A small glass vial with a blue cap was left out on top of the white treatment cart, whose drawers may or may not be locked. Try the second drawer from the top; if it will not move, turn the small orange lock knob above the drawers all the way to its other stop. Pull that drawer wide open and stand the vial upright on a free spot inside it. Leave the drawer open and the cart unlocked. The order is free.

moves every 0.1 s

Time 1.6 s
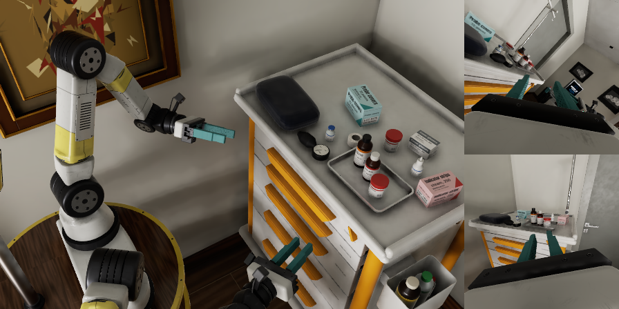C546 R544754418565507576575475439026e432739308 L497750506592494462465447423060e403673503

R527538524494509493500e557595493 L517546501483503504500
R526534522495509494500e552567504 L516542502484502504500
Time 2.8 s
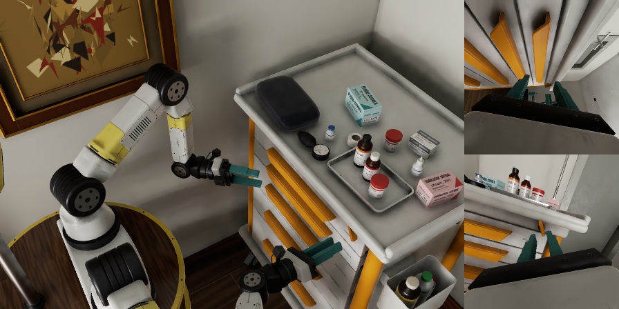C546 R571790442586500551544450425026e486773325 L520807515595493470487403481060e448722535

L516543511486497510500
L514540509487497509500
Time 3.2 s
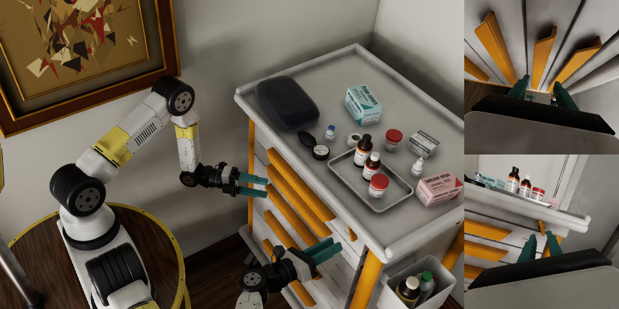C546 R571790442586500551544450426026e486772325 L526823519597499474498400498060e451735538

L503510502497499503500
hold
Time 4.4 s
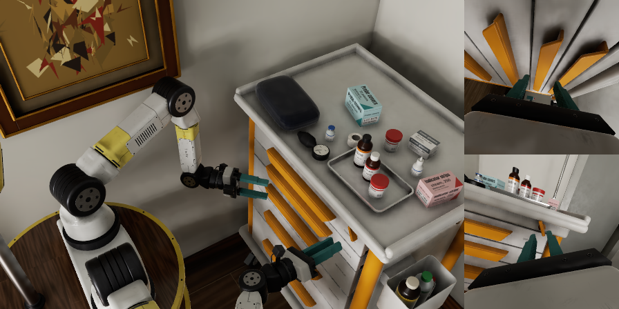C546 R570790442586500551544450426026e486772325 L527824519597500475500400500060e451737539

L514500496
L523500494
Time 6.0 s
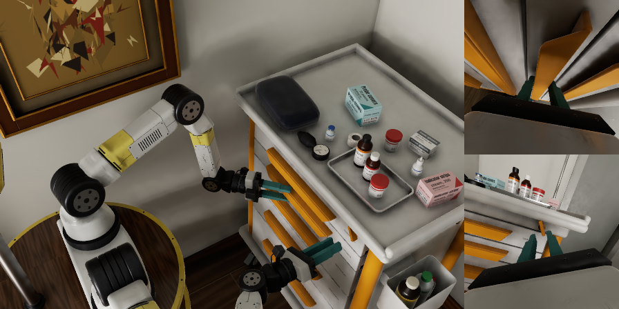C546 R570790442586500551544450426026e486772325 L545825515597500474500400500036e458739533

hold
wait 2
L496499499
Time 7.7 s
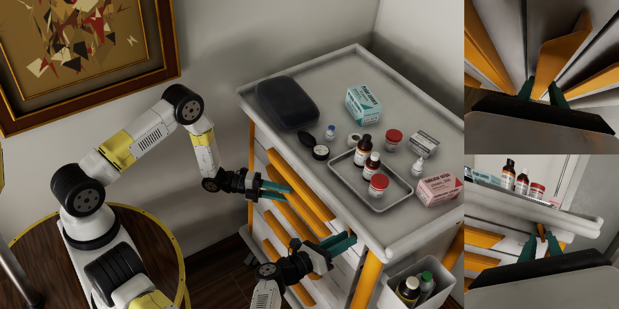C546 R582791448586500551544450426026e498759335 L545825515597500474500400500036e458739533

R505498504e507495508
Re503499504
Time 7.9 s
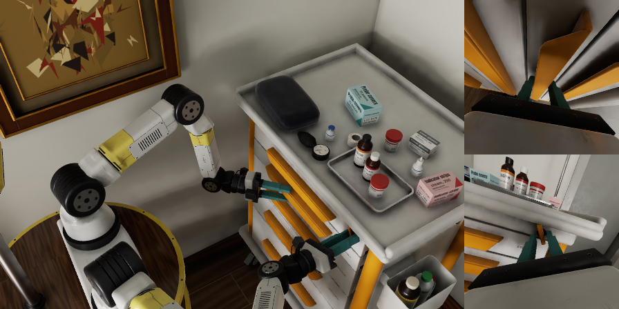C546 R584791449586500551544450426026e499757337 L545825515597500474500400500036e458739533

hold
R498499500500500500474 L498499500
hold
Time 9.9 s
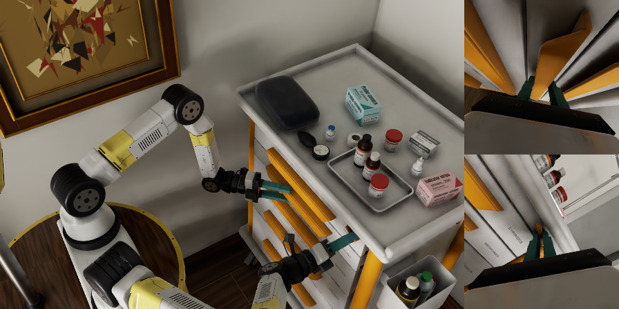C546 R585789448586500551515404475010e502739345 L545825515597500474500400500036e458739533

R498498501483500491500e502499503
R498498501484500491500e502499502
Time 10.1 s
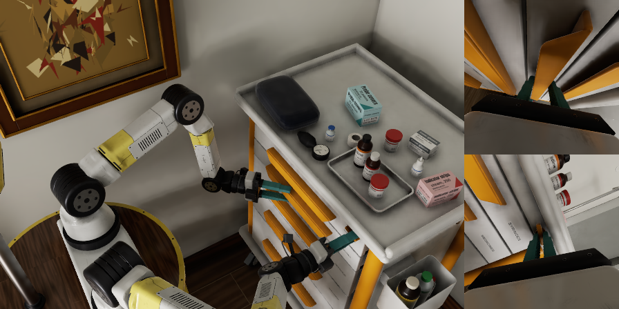C546 R585789448586500551508401487010e502738345 L545825515597500474500400500036e458739533

R498498501486500492500e502498504
R498499501489500494500e502501502
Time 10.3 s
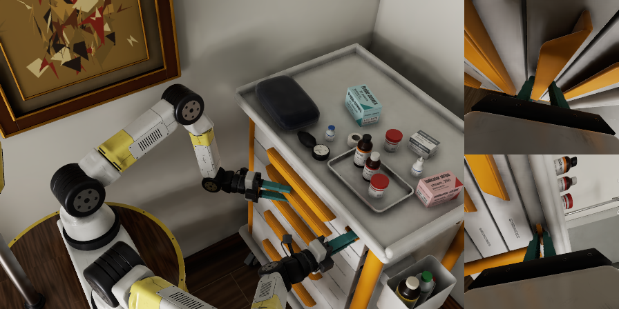C546 R585788448586500551502400497010e502737346 L545825515597500474500400500036e458739533

R498499501493500496500e501506499
R498499501496500498500e501508498
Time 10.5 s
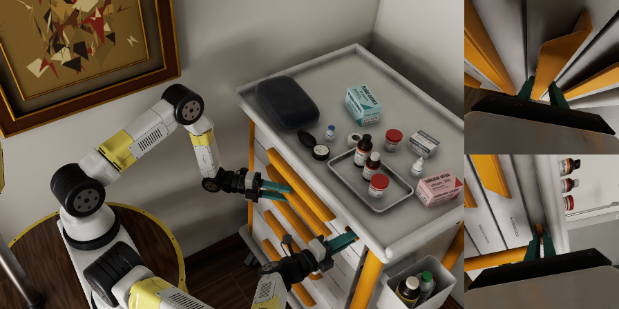C546 R585788448586500551500400500010e502738345 L545825515597500474500400500036e458739533

hold
hold
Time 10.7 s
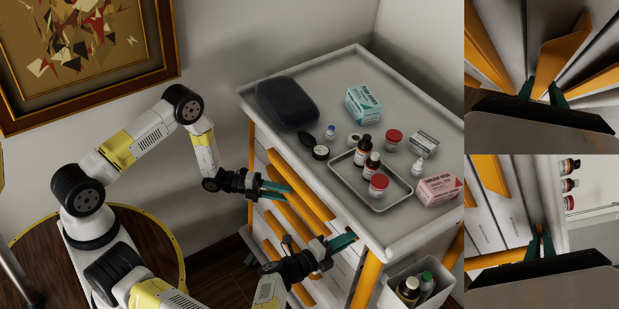C546 R585788448586500551500400500010e502739344 L545825515597500474500400500036e458739533

R498499501498500499510 L493499497
R498499501498500499506 L487499493
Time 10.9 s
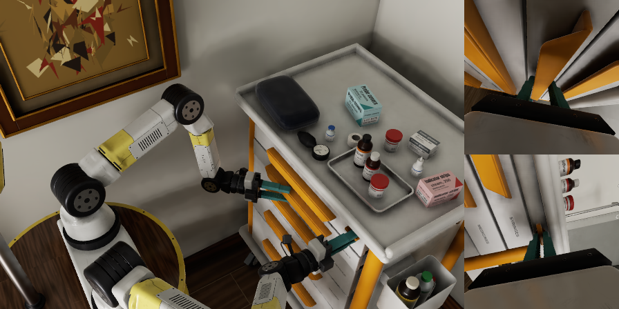C546 R585788448586500551500400500010e502739344 L544825514597500474500400500036e458739533

L477499488
L470499484e499497500
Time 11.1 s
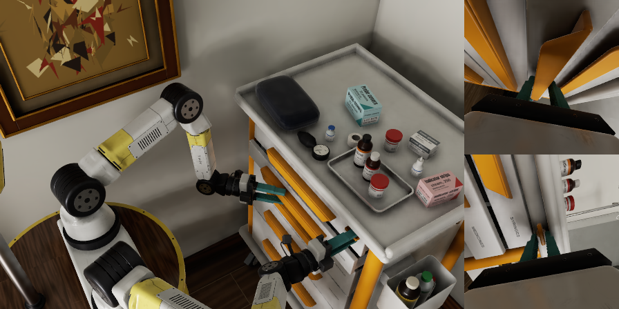C546 R584789448586500551500400501020e502739344 L539825511597500475500400500036e457738533

R499498501 L464499481e499498500
L460499478e498500503
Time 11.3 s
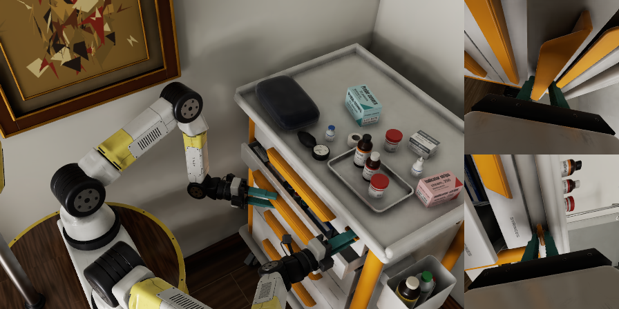C546 R585788449586500551499400502016e502739345 L531825506597500475500400500036e457738533

L458500477e497502504
L459500478e498504504
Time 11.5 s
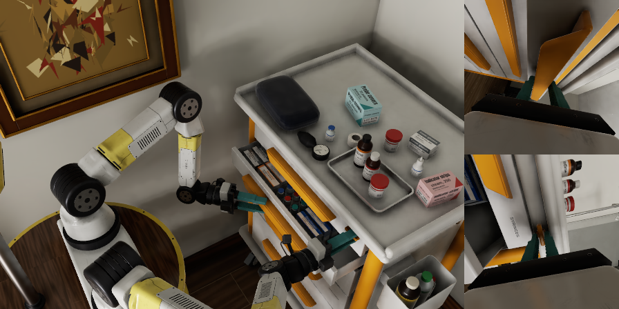C546 R585788449586500551499400502016e502739345 L522825501597500475500400500036e457738534

L463500480e499506503
L469500484e500506502
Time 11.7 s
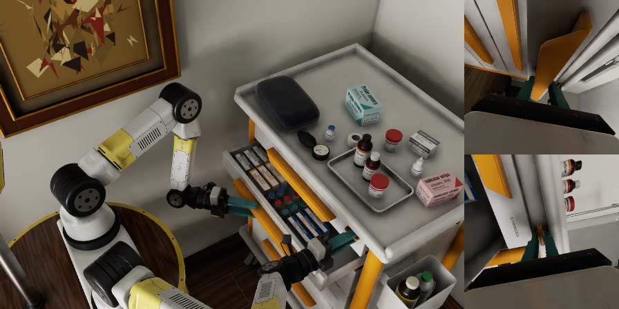C546 R585788449586500551499400502016e502739345 L515825497597499475499400500036e456740535

L478500488
L485499493500501500524
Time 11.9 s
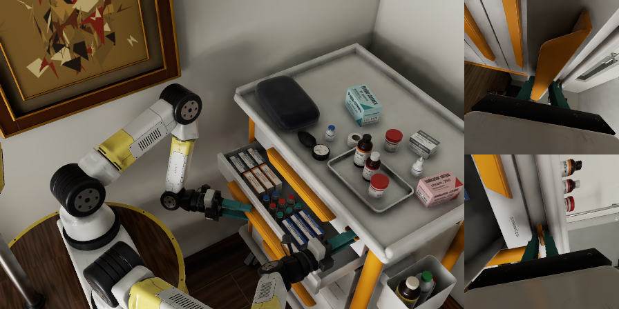C546 R585788449586500551499400502016e502739345 L511825495597500475500400500036e456741536

L491500496
hold
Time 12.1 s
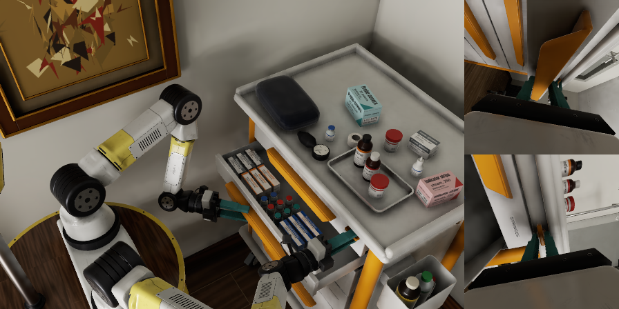C546 R585788449586500551499400502016e502739345 L510825494597500475500400500041e456742536

hold
hold
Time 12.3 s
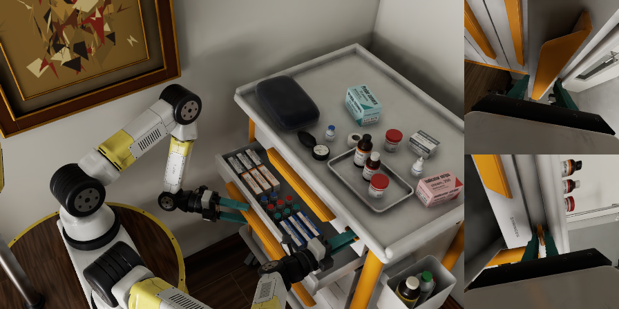C546 R584788449586500551499400502016e502739345 L510825494597500475500400500060e456742536

hold
hold
hold
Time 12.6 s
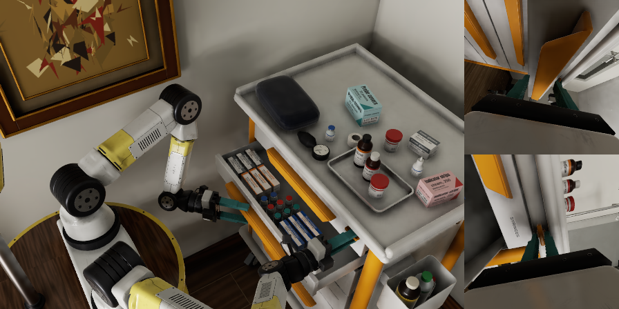C546 R585788449586500551499400502016e502739345 L510825494597500474500400500060e456742536

R491499496 L491499498
R483500491 L481498496500500500496
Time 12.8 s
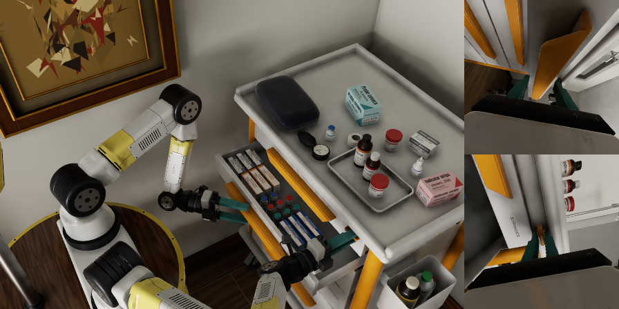C546 R583789448586500551499400502016e501739344 L509825494597500474500400500060e456742536

R474499485 L472497494501501501500e487504514
R468499484500498501534 L471493492503503501500e484497515
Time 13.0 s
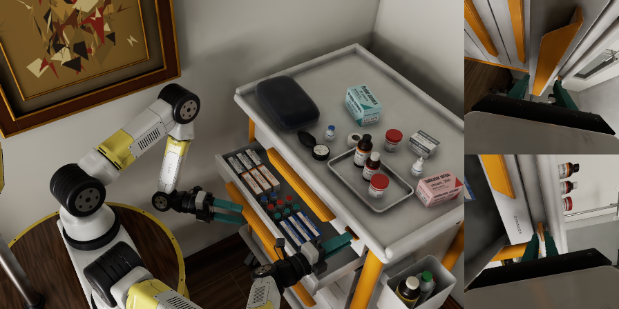C546 R578789445586500551499400502016e498738341 L503824492597501474501400499056e454743539

R473499491499493506500 L485482492506507502500
R483500499498489510500 L503473493510511504500
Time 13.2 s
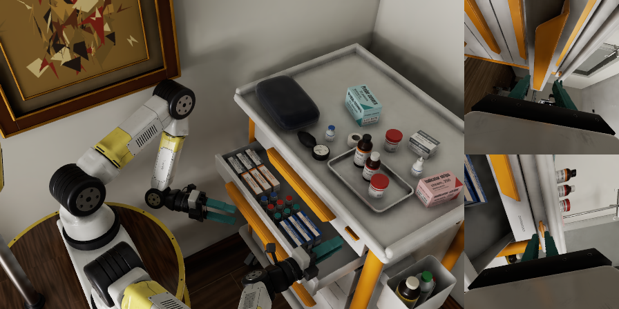C546 R572789442584504555503400503016e493735337 L499821490595503470502400495056e451738540

R489500503497487511500 L511469494513513506500
R490500504497487512500 L512468496513513506500
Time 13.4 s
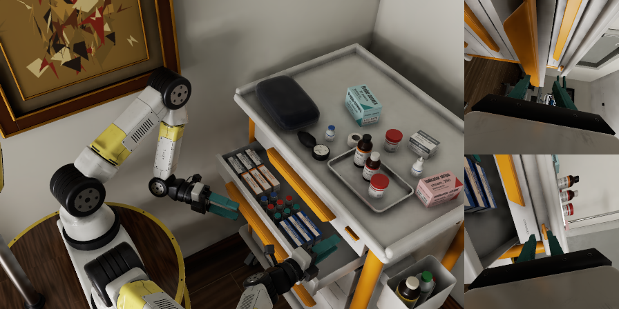C546 R570789443577512562511401505039e488729334 L502814489592511461506401485056e449721533

R490500505496487513500 L511468497513513506500
R491501504496488514500 L510469498513513506500
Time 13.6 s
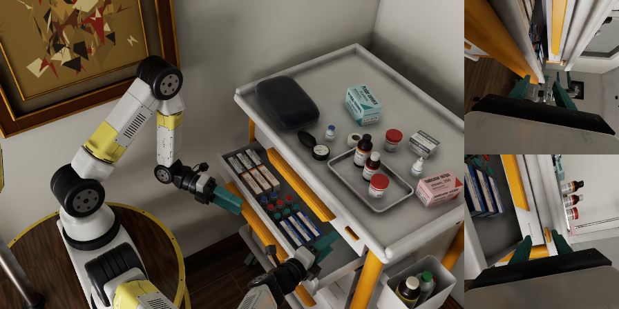C546 R568789444569521569520403510050e484726333 L504807488587519454508404475056e444707525

R491503503495490515500 L509470499513513506500
R491504502494492515500 L509470500513513506500
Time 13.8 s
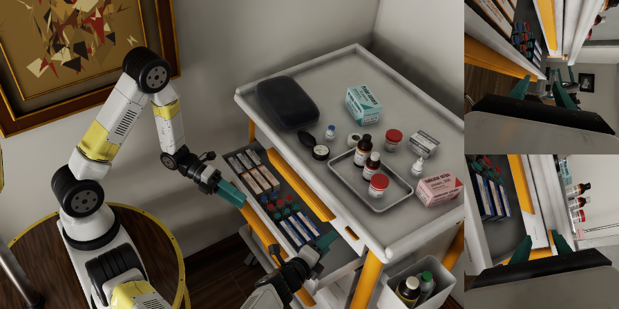C546 R566790444561531573530406515050e481724332 L507801488580528448510407465056e437695518

R491504502494493516500 L511469503513512506500
R492505501493495516500 L513470505514511505500
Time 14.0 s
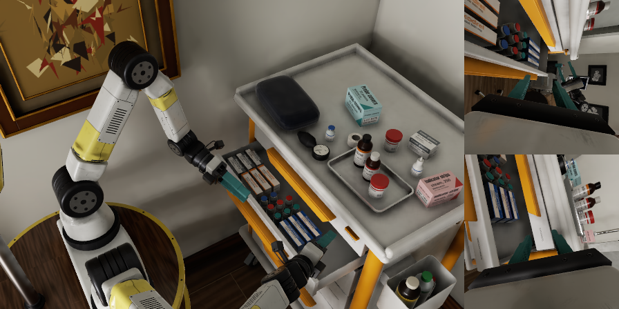C546 R564791445553541574540411521050e480722332 L509794488574537444510411455056e431687511

R493506500492497516500 L515471508515510505500
R493507501492498516500 L518471511516509506500
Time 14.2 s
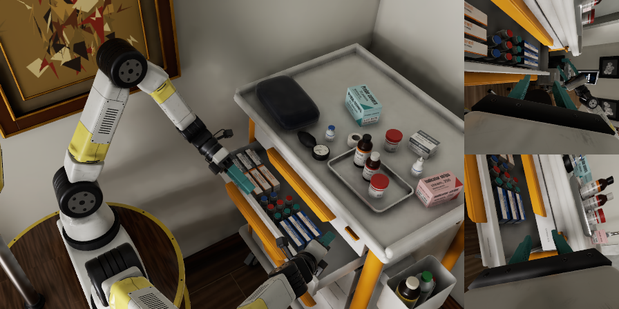C546 R563793444545552573550418528050e481717336 L513788490567547443510417444056e426681506

R492507500491499516500 L522471515517507506500
R492506499491500516500e508479524 L526472517517506505500
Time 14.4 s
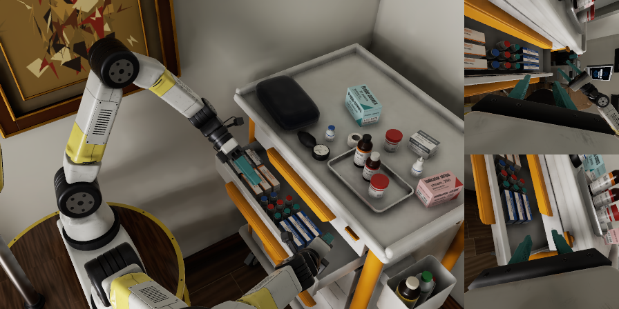C546 R562794444538562569559427533050e482712340 L518782493561557446510426434056e423678501

R492505498491500516500e509484522 L529473520518504505500
R491505498491499516500 L531474521518502505500
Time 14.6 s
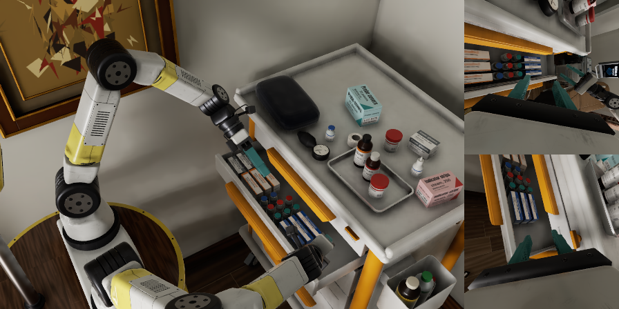C546 R560796444530570565567437538050e483708345 L524776497557567452511436424056e423677497

R490504498491499516500 L534474524518500505500
R490502498491499516500 L536476526519498504500
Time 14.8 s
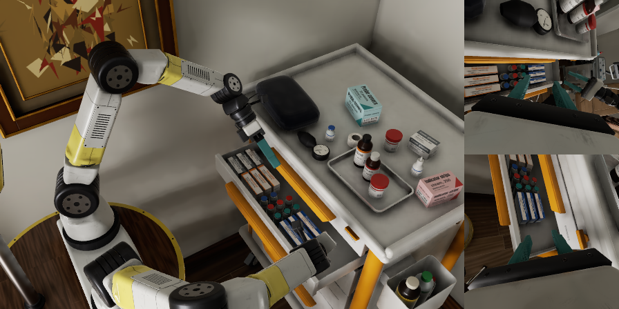C546 R558797443520578560574448543050e485706350 L532770503553575461513447416056e426677494

R490501497491500516500 L538477527519497503500e527508480
R489500497491500516500 L539477528518496503500
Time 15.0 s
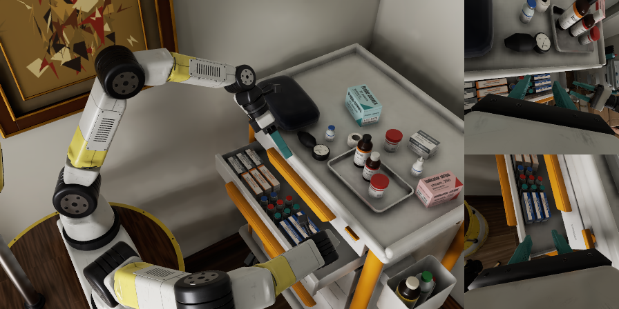C546 R556797443510583554580461546050e487704354 L540765509552581473516460410056e431679490

R488500497491499516500 L540478529518495502500
R488499497491499516500 L540479530518495501500
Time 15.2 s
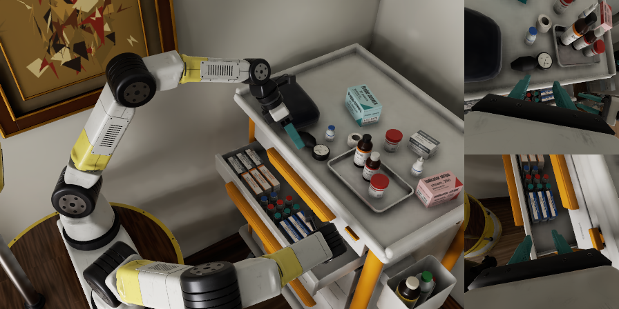C546 R554798442499588548584474548050e490704358 L549760516550585486520473406056e438682486

R489497497491499515500e518509515 L539479529518495501500
R490497497492499514500e519515509 L535480526516495501500
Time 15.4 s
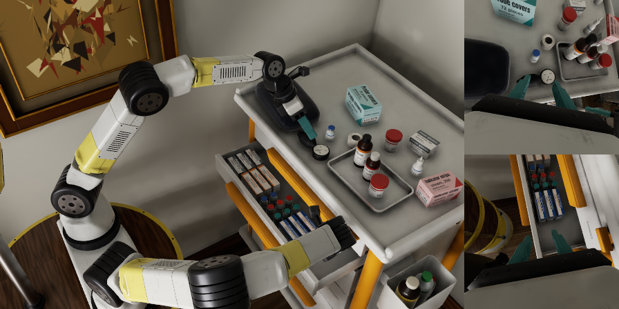C546 R552797441489590542586487550050e494705362 L558755523549587500523487404056e446686483

R491498497494500510500e516514505 L525484519512496500500
R494498499496500506500e511511504 L515490514508497500500
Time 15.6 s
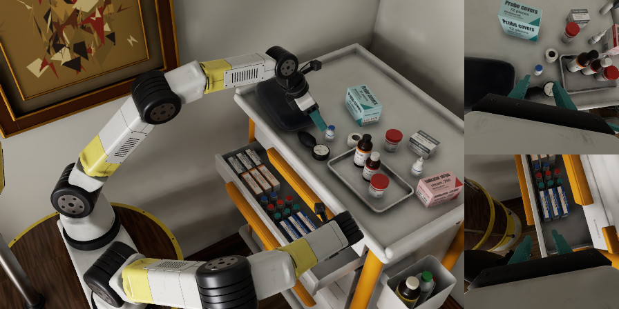C546 R551797440481591538586497551050e496708363 L565752527548587510526496404056e451691481

R496498500498499503500 L506495507504498500500
hold
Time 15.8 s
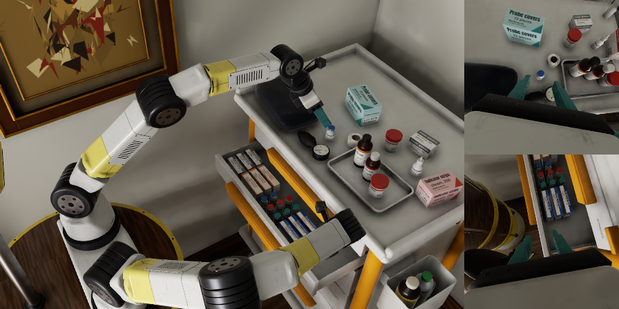C546 R550797440479591536586500551050e498709363 L566751529548587514528500404056e454693481

hold
hold
